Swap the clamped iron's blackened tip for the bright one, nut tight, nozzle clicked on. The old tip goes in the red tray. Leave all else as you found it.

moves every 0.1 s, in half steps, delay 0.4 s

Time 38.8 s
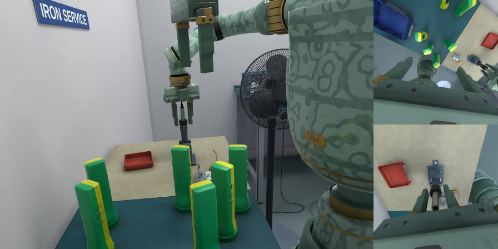C518 R490567455499600501598501522038e529492513 L501513370500600500471500596110e538456308

R502498499500492500500
R502498499500454500500
R502498499500412500500
R502498499500394500500e497494499
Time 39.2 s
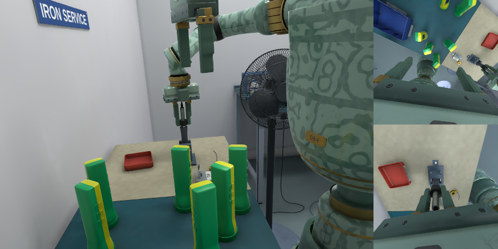C518 R490567455499600500598501522026e529492513 L501513370500600500471500596110e538456308

R502498499500392500500
R502498499500390500500
R504496499500390500500
R504496499501390502500
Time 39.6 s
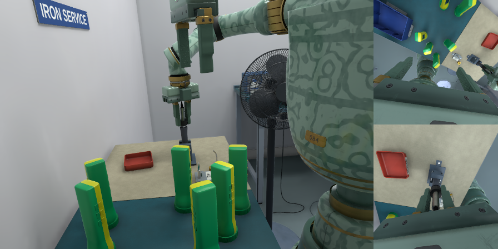C518 R490567455499600500589501545026e529492513 L501513370500600500471500596110e538456308

R504496499501390502500
R504496499501390502500
R504496499500390500500
R504496499500390500500
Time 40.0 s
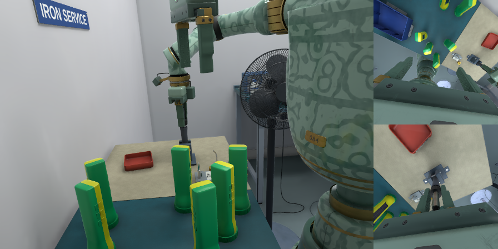C518 R490567455499600500517500599026e529492513 L501513370500600500471500596110e538456308

R502494499501392502500
R502494499501392502500e500494500
R503494501501390502500
R503494501501390502500
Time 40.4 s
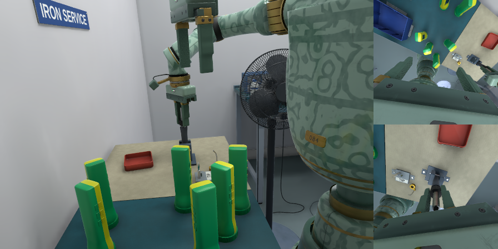C518 R490567454499600500438499578026e529493513 L501513370500600500471500596110e538456308

R501494502501390502500
R501492502501390502500
R501492502501392502500
R501492502501392502500
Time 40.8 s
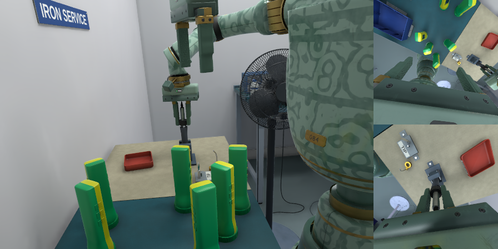C518 R490567454500600500400499507026e528492513 L501513370500600500471500596110e538456308

R501492502501390502500
R499492503499390503500
R499492503499390503500
R498490501499390503500e503492503
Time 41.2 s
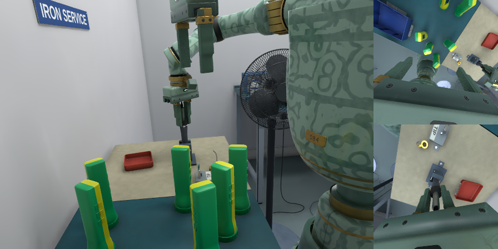C518 R490567454500600501428500431026e529493513 L501513370500600500471500596110e538456308

R498490501500392500500
R498490501500390500500
R500490500498390501500
R500490500498392501500
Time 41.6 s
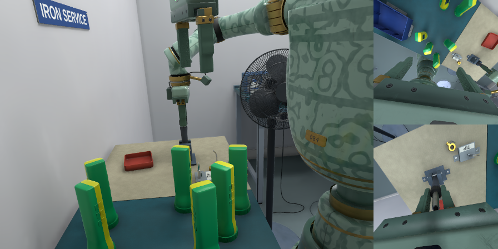C518 R491567455499600501493501400026e529494513 L501513370500600500471500596110e538456308

R500490500500402500500
R500490500500440500500
R502490499498478501500
hold
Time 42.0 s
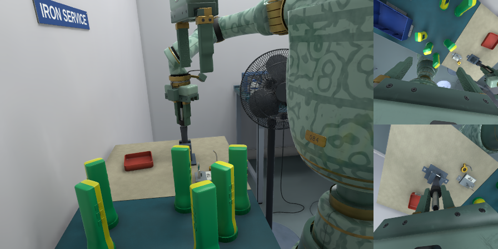C518 R490567455499600501569501428026e529493513 L501513370500600500471500596110e538456308

hold
R502490499500500500512
hold
hold
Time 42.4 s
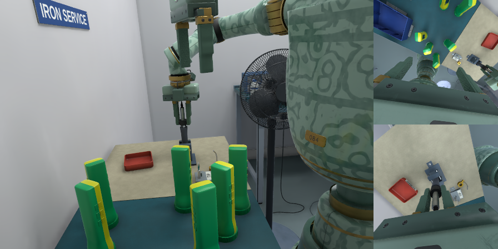C518 R490567455499600501597501478026e530494513 L501513370500600500471500596110e538456308

hold
R500500500500508500500
R500500500500546500500
R502502499498584501500
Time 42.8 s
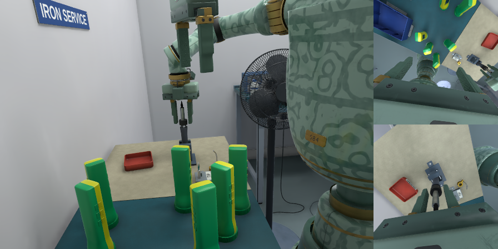C518 R490566455499600501598501478038e530494513 L501513370500600500471500596110e538456308

R502502499498600501500
R502500499500604500500
R500502500500604500500e495492497
R500502500500604500500
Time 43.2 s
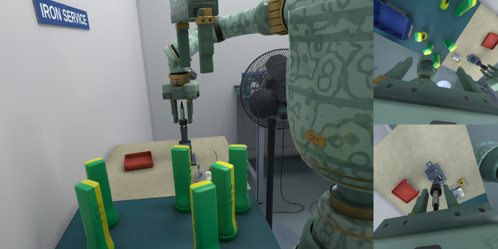C518 R490566455499600501596501471038e530494513 L501513370500600500471500596110e538456308

R500500500500604500500
R502502499499604498500
R501502497500604500500
R501500497500604500500
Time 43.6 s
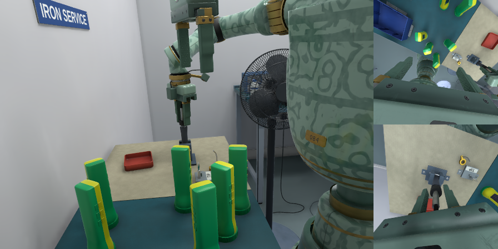C518 R490566455499600500541501409038e530493513 L501513370500600500471500596110e538456308

R502500499500604500500
R500500500500600500500
R500498500500586500500
R500498500500566500500
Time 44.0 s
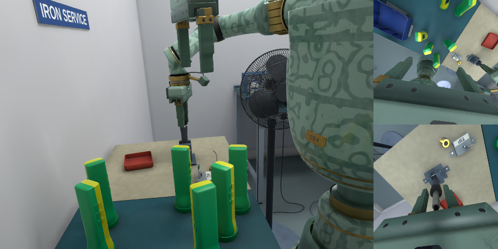C518 R490567455499600500473500404038e529493513 L501513370500600500471500596110e538456308

R502500499500536500500
R502500499500512500500
hold
R500498500500500500462
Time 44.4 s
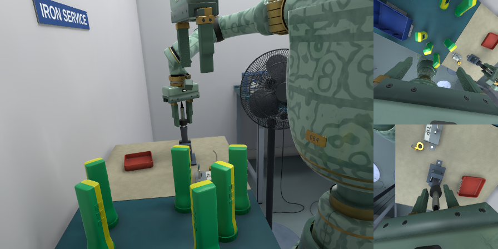C518 R490567455499600501410499456038e529493513 L501513370500600500471500596110e538456308

hold
hold
hold
R500498500500492500500
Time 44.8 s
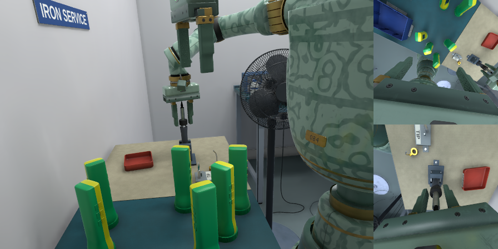C518 R490567454499600501404499471038e529493513 L501513370500600500471500596110e538456308

R500498500500456500500
R500498500500416500500
R500496500500398500500e501494502
R500496500500396500500
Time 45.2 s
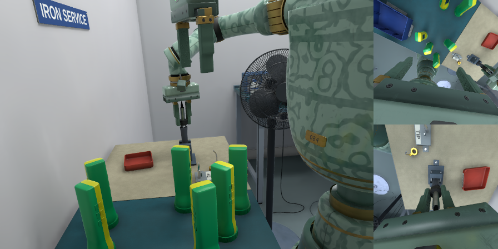C518 R490567454499600501404499470026e529493513 L501513370500600500471500596110e538456308

R501496502500396500500
R501494502500396500500
R501494502500396500500
R500494500500396500500
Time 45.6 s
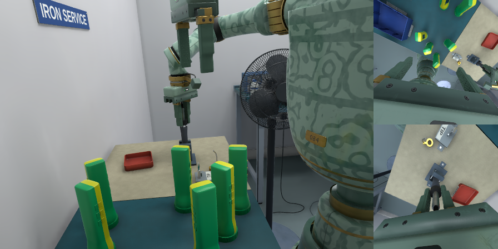C518 R490567455499600501432500427026e529493513 L501513370500600500471500596110e538456308

R500492500501396502500
R501492502501396502500
R501492502500396500500
R501490502500398500500
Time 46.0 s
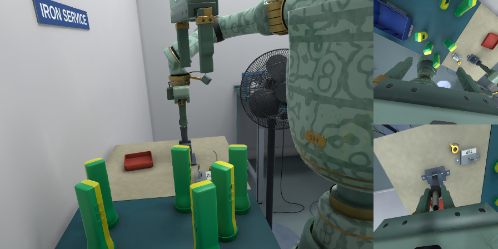C518 R490567455499600500505500400026e529493513 L501513370500600500471500596110e538456308

R501490502501414502500e500492500
R501490502501434502500
R501490502500464500500
R503490501500488500500
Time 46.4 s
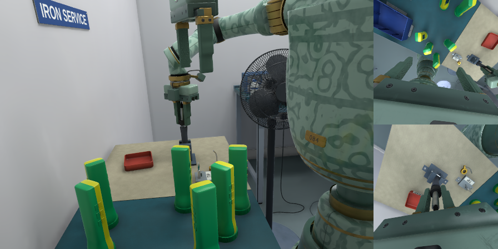C518 R490567455499600500580501441026e530494513 L501513370500600500471500596110e538456308

hold
hold
R503490501501502502512
hold
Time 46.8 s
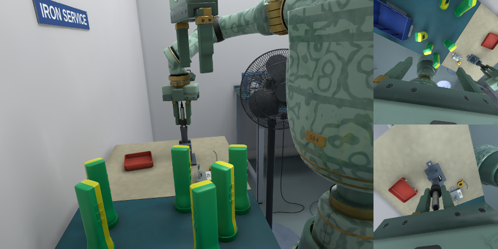C518 R490567455499600500597501477026e529493513 L501513370500600500471500596110e538456308

hold
R500498500500500500500
R500500500499524498500
R500502500500570500500
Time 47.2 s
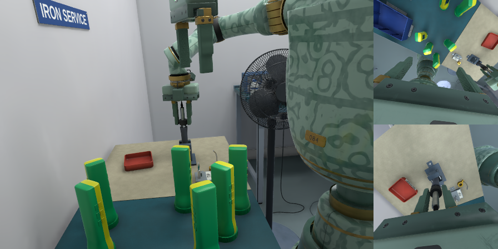C518 R490567455499600500597501478031e529493513 L500513370500600500471500596110e538456308

R502502499500600500500
R501500497500608500500
R501502497500610500500
R500502500500610500500
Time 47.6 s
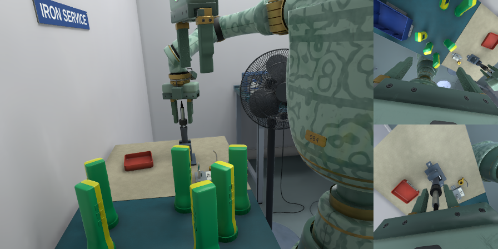C518 R490566455499600500593501463038e530493514 L501513370500600500471500596110e538456308

R500500500500608500500
R502500499500608500500
R502502499500610500500e498492501
R502502499498610501500
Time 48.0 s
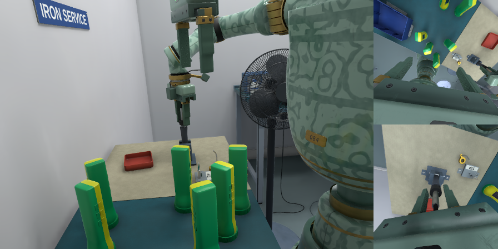C518 R490566455499600501536501407038e529493513 L501513370500600500471500596110e538456308

R499500498500610500500
R500500500500610500500
R500500500500608500500
R502500499500610500500
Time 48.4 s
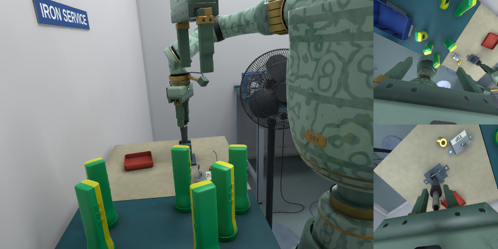C518 R490567455499600501455500410038e529493513 L501513370500600500471500596110e538456308

R501500497500608500500
R501500497498604501500
R500498500498580501500
R501498502500538500500
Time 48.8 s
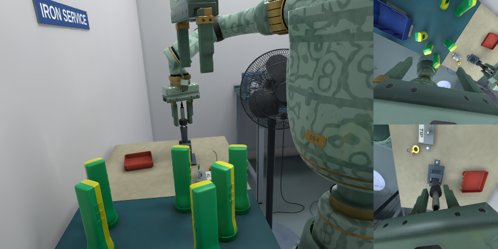C518 R490567455499600501404499473038e529493513 L501513370500600500471500596110e538456308

hold
hold
R501500497500500500462
hold
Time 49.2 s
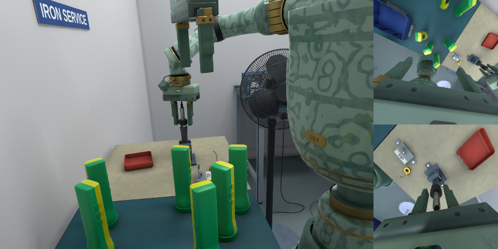C518 R490567454498600500408498538038e529493513 L501513370500600500471500596110e538456308

R500498500
hold
R502498499500476500500
R503498501500430500500
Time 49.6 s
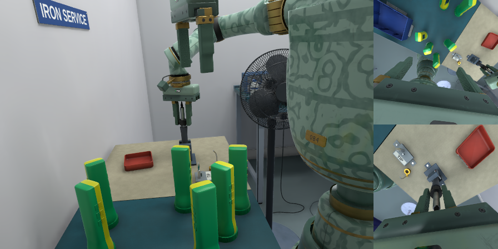C518 R490567454498600501408498539026e529493513 L501513370500600500471500596110e538456308

R503496501500400500500e500494500
R503496501500392500500
R501496502500390500500
R501496502502390499500
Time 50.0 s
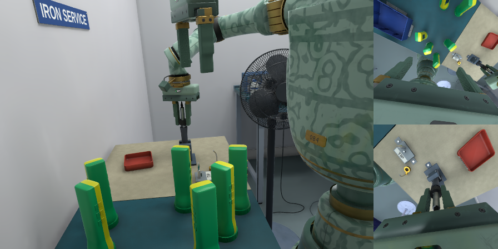C518 R490567454499600500403499525026e529493513 L501513370500600500471500596110e538456308

R501494502502390499500
R501494502500392500500
R501494502501392502500
R499492503503390501500
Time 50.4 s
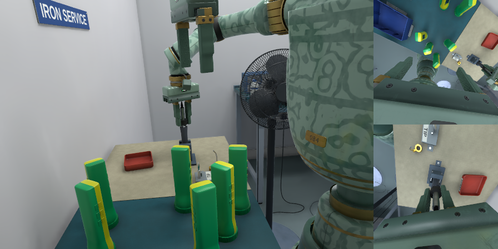C518 R490567454499600500416499446026e529493513 L501513370500600500471500596110e538456308

R499492503501390502500
R501492502501390502500
R500498500501390502500e497492499
R500498500500390500500
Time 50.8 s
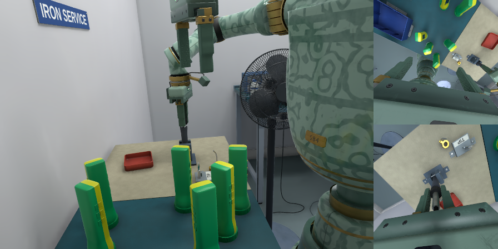C518 R491567455499600500483500401026e529493513 L501513370500600500471500596110e538456308

R500498500500392500500
R503498501500396500500
R501498502501420502500
R502500499500462500500
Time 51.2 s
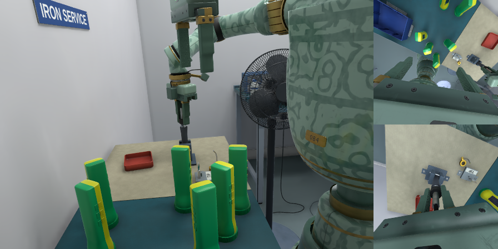C518 R490566455499600500562501422026e530493513 L501513370500600500471500596110e538456308

hold
R500498500
hold
R500500500
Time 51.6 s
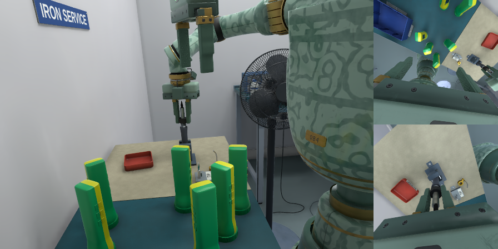C518 R490566455499600500597501476026e530493514 L501513370500600500471500596110e538456308

R502506499
R502508499500500500510
R500502500500500500509
hold
hold
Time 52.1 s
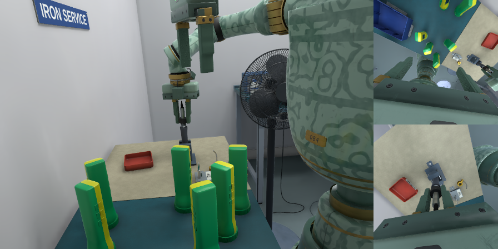C518 R490566455499600500597501477026e530493514 L501513370500600500471500596110e538456308

R502496499501506502500
R502488499500518500500
R500480500500532500500
R500476500500542500500
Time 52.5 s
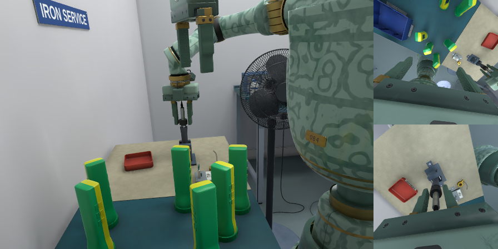C518 R490567455499600500597501477035e530493513 L501513370500600500471500596110e538456308

R502476499500542500500
R500478500500534500500
R500486500500522500500
hold
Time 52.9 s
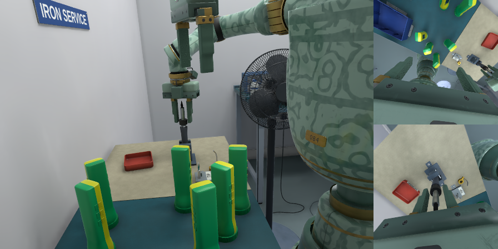C518 R490565455499600500595501468035e530493514 L501513370500600500471500596110e538456308

R502498499500502500465
hold
hold
hold
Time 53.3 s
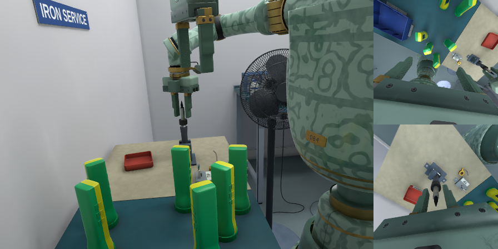C518 R490560455499600500581501442035e531492514 L501513370500600500471500596110e538456308

hold
hold
R500496500
R502492499
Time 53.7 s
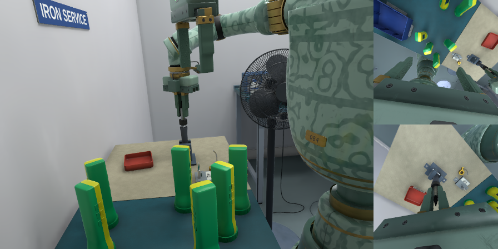C518 R490560455499600500581501441012e531492514 L501513370500600500471500596110e538456308

R502492499
R502492499
hold
R502494499
R502492499
R502490499
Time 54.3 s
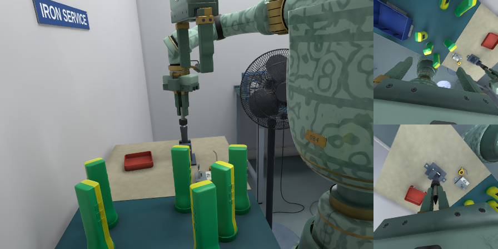C518 R490559455499600500581501441012e531492514 L501513370500600500471500596110e538456308

R502494499
R502494499
R502480499
R502466499
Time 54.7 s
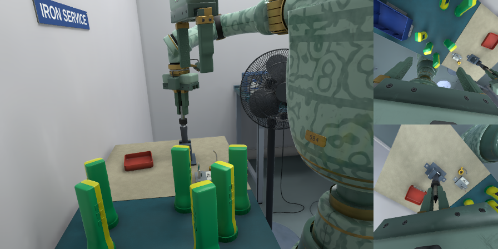C518 R490558455499600500581501441012e531491514 L501513370500600500471500596110e538456308

R502460499
R500458500
R500452500
R500446500
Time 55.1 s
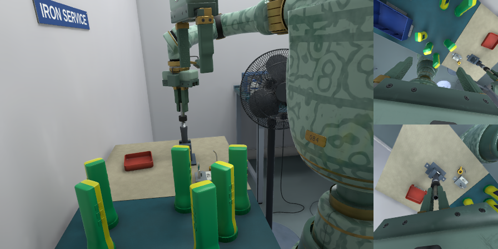C518 R490555455499600500581501441012e531491515 L501513370500600500471500596110e538456308

R503446501
R503452501
R500472500
hold
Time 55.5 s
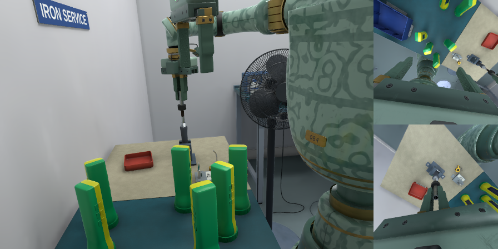C518 R490545455499600500581501441012e532489515 L501513370500600500471500596110e538456308

hold
hold
hold
hold
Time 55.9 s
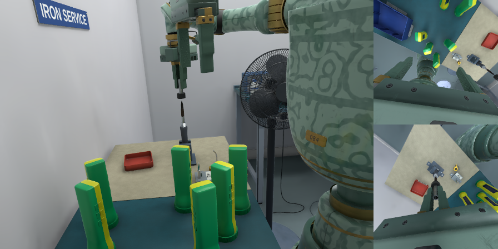C518 R491537455499600500581501441012e532487515 L501513370500600500471500596110e538456308

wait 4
R483510486
R466522471
R449536457500502500500e443502459
R438548448500506500500
R438558448501506502500
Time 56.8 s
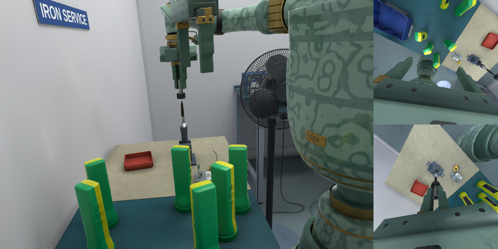C518 R491537455499600500581501441012e532487515 L501513370500600500471500596110e538456308

R443566453
R454576460499504503500
R463586468
R471592476499504503500
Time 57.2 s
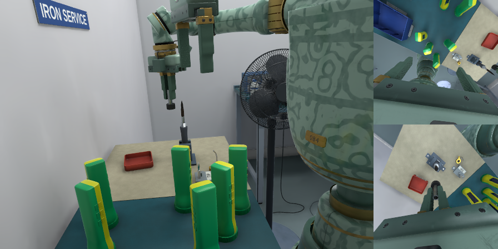C518 R480545446500600501579500439012e520488507 L501513370500600500471500596110e538456308

R480596483499506503500
R488600489499506503500
R494596494499504503500
R497582497
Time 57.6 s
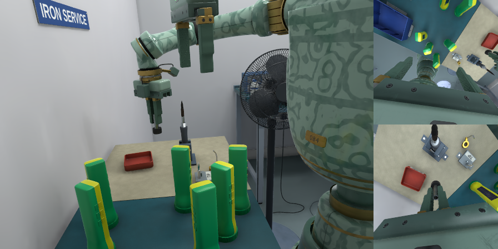C518 R470559438500600501578501437012e510495496 L501513370500600500471500596110e538456308

R500564500501502502500
R502542499e499514490
R502526499
R500518500
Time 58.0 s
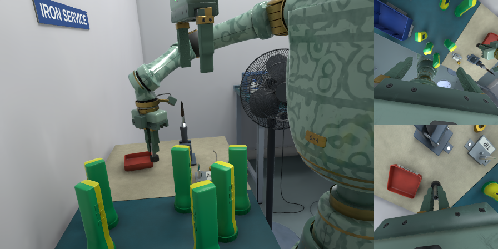C518 R466583435499600501575501434012e508506490 L501513370500600500471500596110e538456308

R503516501
R500508500
R501508502
hold
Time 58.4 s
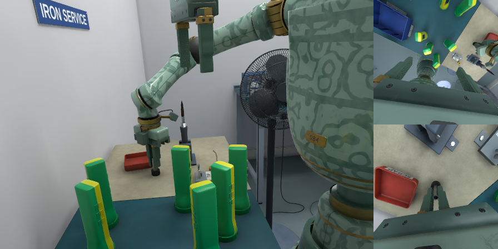C518 R466593434499600501575502433012e507510487 L501513370500600500471500596110e538456308

hold
R501504502500500500500
R501502502500500500520
R500500500
